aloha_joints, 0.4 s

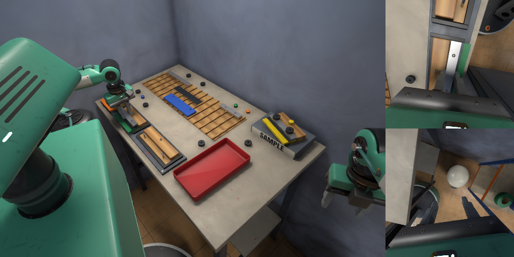R joints 108 34 -105 96 -76 85 15, 604 -151 120, 0 -1 -100, 70 -71 1, 61. L joints 89 131 -88 136 91 -91 -70, 195 557 56, 0 0 -100, -96 -26 0, 21. Torso joints 552. Base. Camera 216 -269 652, 23 69 -68, 92 -39 -9
[1.561, 2.288, -1.543, 2.366, 1.591, -1.581, -1.226, 0.19, 1.892, 0.592, -1.831, 1.674, -1.318, 1.476, 0.260, 0.55, 0.552, 0.000, 0.000, 0.000]

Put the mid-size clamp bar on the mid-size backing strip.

[1.556, 2.286, -1.565, 2.366, 1.575, -1.562, -1.225, 0.33, 1.892, 0.592, -1.831, 1.674, -1.318, 1.476, 0.260, 0.55, 0.552, 0.000, 0.000, 0.000]
